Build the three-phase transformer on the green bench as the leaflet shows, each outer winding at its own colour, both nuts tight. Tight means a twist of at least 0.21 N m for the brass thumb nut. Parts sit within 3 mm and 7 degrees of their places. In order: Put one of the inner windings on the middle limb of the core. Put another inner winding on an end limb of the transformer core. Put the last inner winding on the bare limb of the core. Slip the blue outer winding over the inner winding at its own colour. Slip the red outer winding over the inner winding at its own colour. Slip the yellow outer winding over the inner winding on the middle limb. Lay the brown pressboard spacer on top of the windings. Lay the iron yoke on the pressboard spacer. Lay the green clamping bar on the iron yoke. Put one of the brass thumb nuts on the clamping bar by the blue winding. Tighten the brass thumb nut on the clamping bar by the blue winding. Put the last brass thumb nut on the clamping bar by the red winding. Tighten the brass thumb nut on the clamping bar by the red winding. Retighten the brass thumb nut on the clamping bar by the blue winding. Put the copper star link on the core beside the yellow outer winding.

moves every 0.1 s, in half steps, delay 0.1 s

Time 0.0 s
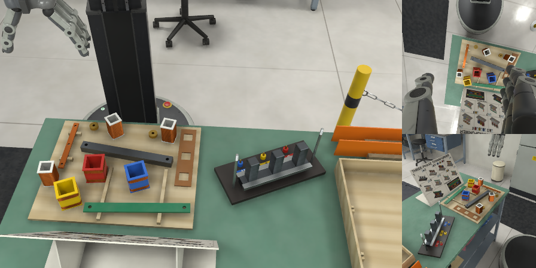C549 R409656458500600500600500510152t500408676i530590678m500590678r470590678e419542546

hold
B501500503
B503500512
B506500525
R503500499 B509500537
B511500548
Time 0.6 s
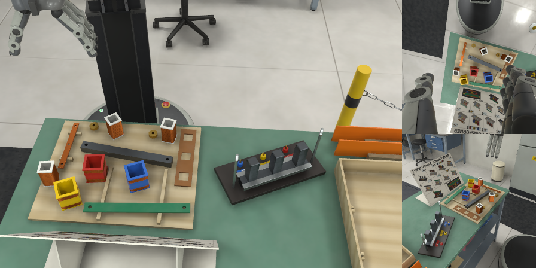C549 R416655456500600500599500515152t500408676i530590678m500590678r470590678e421542544

R503500499 B514501557
B516501565
B517501569
B518501573
R502500501 B518501575
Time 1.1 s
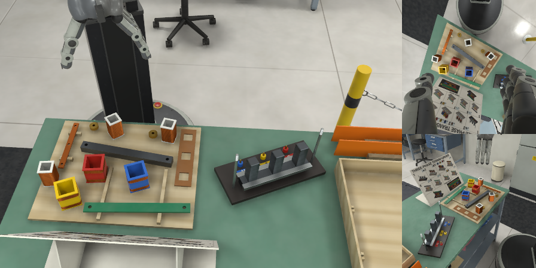C549 R454655449500600500591500540152t500408676i530590678m500590678r470590678e435542535

B518501576
B518501573
B517501569
B515501562
B513501553
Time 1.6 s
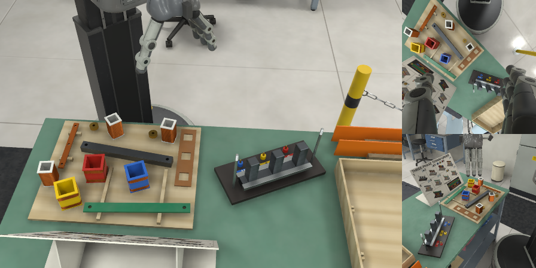C549 R490656452500600500579500562152t500408676i530590678m500590678r470590678e449542531

R497498501 B511501543
B508501533
B505500521
R497500501 B502500508
R497500498
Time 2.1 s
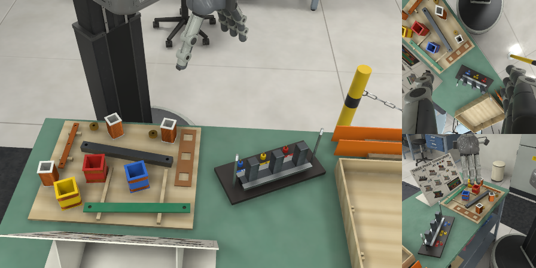C549 R508655458500600500570500572152t500408676i530590678m500590678r470590678e458542531

hold
hold
hold
Ri500502499r500502499
Ri500510495r500510495
Ri500520490r500520490
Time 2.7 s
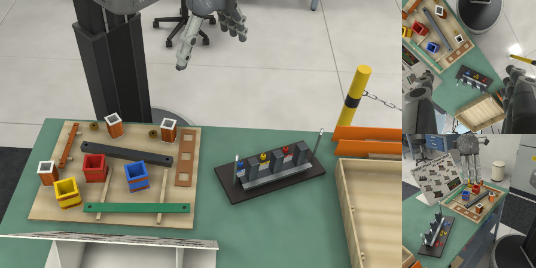C549 R508655457500600500570500571152t500408676i530590678m500590678r470591678e458542530

Ri500523487r500523487
Ri500524484r500524484
hold
Ri500510492r500510492
hold
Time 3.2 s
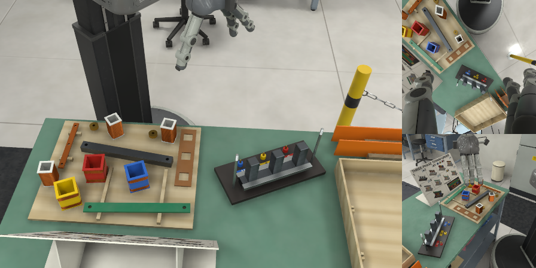C549 R508655457500600500570500571152t500407676i530622659m500590678r470622659e458542530

hold
R493512500500504500500t500508500m500493500
R486528503503510499500t500512500m500488500
R476548504504520500500t500511500m500489500
R467564503506528499500t500509499m500490499
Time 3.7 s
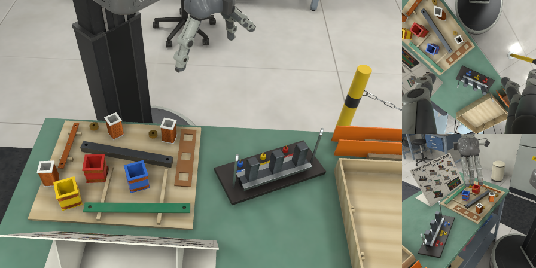C549 R506660458500600501574499567141t500416677i530625657m500581679r470625657e459543528

R466568505506532499500t500508499m500489499
R466564505507534500500t500507500m500489500
R469560504507536500500t500507500m500488500
R471558505507536500500t500507500m500488500
R472556506506534501500t500507500m500488500
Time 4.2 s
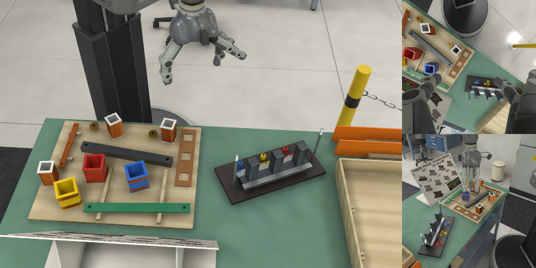C549 R498676459501600507590496543116t500426676i530625657m500566678r470625657e460545521

R472554504506534501500t500508499m500488500
R474556505506534501500t500508499m500488500
R472558504508534503500t500509500m500488500
R472558504508534503500t500509500m500488500
R472560504508534503500t500510500m500495500
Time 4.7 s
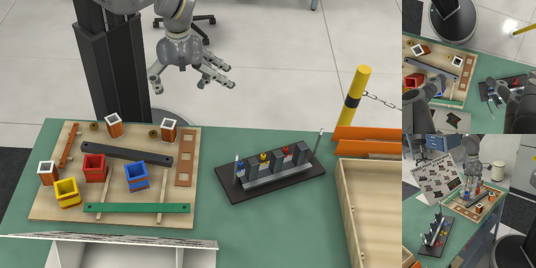C549 R489694460503599514600496507084t500438676i530625657m500546678r470625657e462551509

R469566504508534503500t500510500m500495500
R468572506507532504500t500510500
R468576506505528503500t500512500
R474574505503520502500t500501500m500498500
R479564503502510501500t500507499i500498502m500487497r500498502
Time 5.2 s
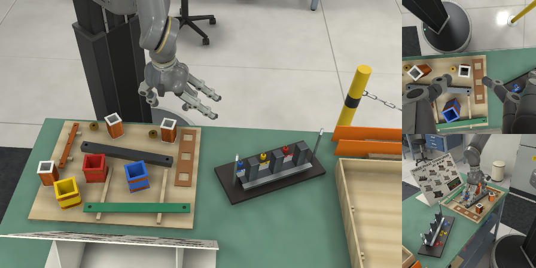C549 R481713462505598520597500477063t500453676i530625657m500539678r470625657e463562495

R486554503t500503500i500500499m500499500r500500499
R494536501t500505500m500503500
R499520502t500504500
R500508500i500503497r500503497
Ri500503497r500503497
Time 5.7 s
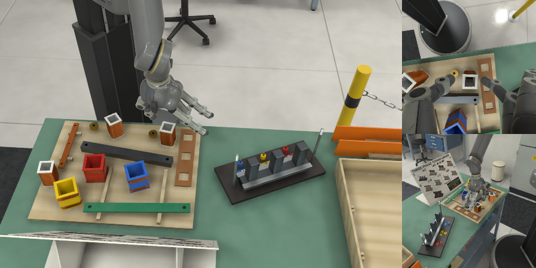C549 R478724462505598520597500474058t500457676i530620661m500538678r470620661e463567489

Ri500503497r500503497
hold
Ri500503497r500503497
R500490500i500503497r500506495
R501478498i500503497
R500468493i500503497r500505496
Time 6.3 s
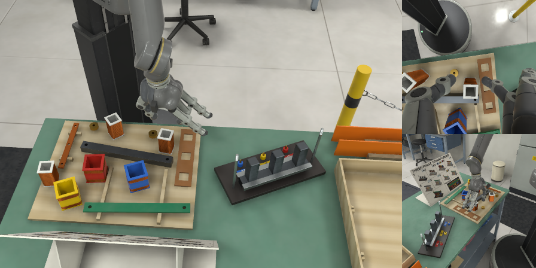C549 R478723462505598520597500474057t500458676i530617664m500539678r470620661e463567489

R499468483i500504496r500503497
R497488467500498500500
R495510455500496500500i500506495
R496524460
R497528475
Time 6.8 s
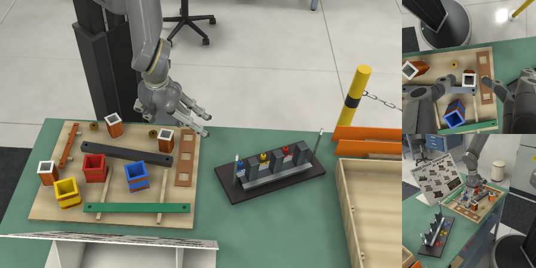C549 R478721453505598520597500476057t500458676i530617664m500539678r470625657e462568488

R497522489i500505496
R498514496i500505496
R501508498i500505496
Ri500504496
Ri500503497
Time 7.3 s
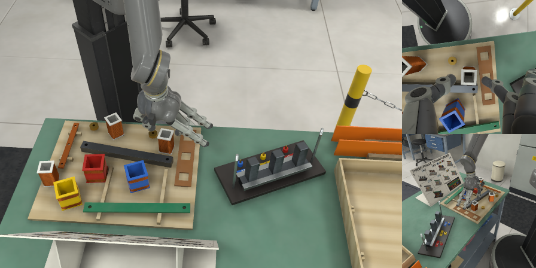C549 R477725452505598520597500476057t500458676i530622659m500539678r470625657e462571485

hold
R500502500
R500512500500498500500
R500522500
R502532501
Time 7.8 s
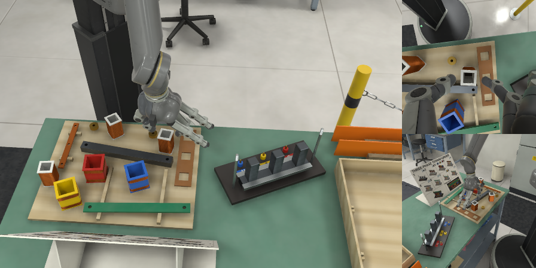C549 R478727452505598520597500477057t500458676i530625657m500539678r470625657e463573484

R502538501t500504500m500497500
R502530501t500512500m500489500
R502518501
R500508500t500512500m500489500
Rt500502499m500497499r500499501
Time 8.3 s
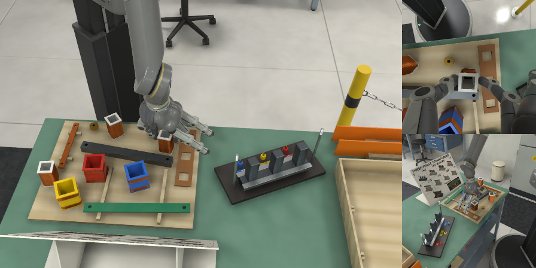C549 R478734452505598520597500477037t500468676i530625657m500529678r470625657e463578480

Rt500510497i500495504m500484495r500495504
Rt500521492i500493506m500468486r500493506
Rt500528488i500493506m500459480r500492506
Rt500527489i500492506m500461481r500492506
Rt500529488i500492506m500458480r500492506
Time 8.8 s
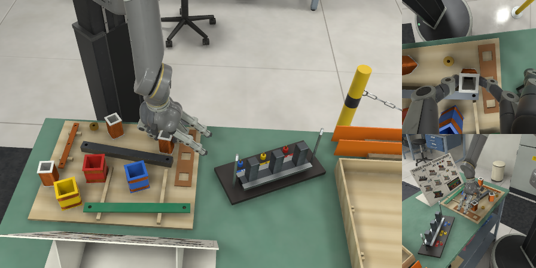C549 R478734452505598520597500477033t500471675i530617663m500527677r470616664e463578480

Rt500529489i500492506r500492505
Ri500492505r500492505
Ri500492505r500492505
Rt500528489i500492505r500492505
R502496501i500492505r500492505
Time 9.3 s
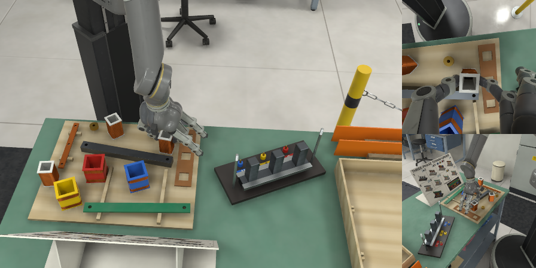C549 R478734452505598520597500477033t500471675i530606671m500527677r470605671e463578480

Ri500494503r500492504
hold
hold
R500486500i500497501r500497501
R500470500
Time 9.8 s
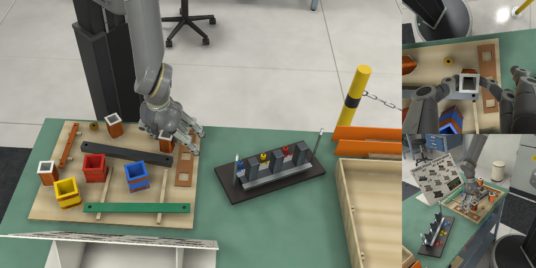C549 R478734452505598520597500477033t500471675i530598675m500527677r470596676e463577480

R503450499
R506430499
R518412494
R532406489500502500500e515452552
R551414482499512502500e524464545
